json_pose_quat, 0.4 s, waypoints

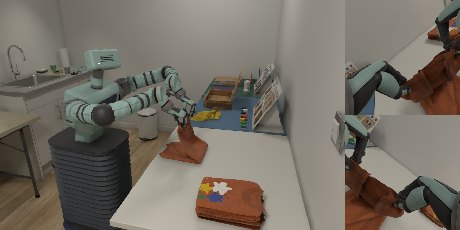R 600 -64 186, 5 19 -98, 100 0 6, 0, tips 13 30 105, 18 41 105, 4 39 105. L 600 73 186, 5 -19 -98, -100 -1 -5, 0, tips 14 -27 105, 18 -40 105, 3 -38 105. Base. Camera 957 -1186 690, -32 88 -35, 94 33 -3
{"right": {"position": [0.600, -0.064, 0.186], "rotation": [0.049, -0.701, -0.706, -0.089], "gripper": 0.000, "thumb": [0.013, 0.030, 0.105], "index": [0.018, 0.041, 0.105], "middle": [0.004, 0.039, 0.105]}, "left": {"position": [0.600, 0.073, 0.186], "rotation": [0.050, 0.704, -0.703, 0.087], "gripper": 0.000, "thumb": [0.014, -0.027, 0.105], "index": [0.018, -0.040, 0.105], "middle": [0.003, -0.038, 0.105]}, "base": [0.000, 0.000, 0.000]}

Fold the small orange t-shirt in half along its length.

{"right": {"position": [0.596, -0.064, 0.184], "rotation": [0.045, -0.700, -0.707, -0.093], "thumb": [0.016, 0.061, 0.090], "index": [0.015, 0.021, 0.094], "middle": [0.004, 0.030, 0.100]}, "left": {"position": [0.595, 0.074, 0.185], "rotation": [0.046, 0.703, -0.703, 0.092], "thumb": [0.016, -0.058, 0.090], "index": [0.015, -0.019, 0.094], "middle": [0.005, -0.028, 0.099]}}
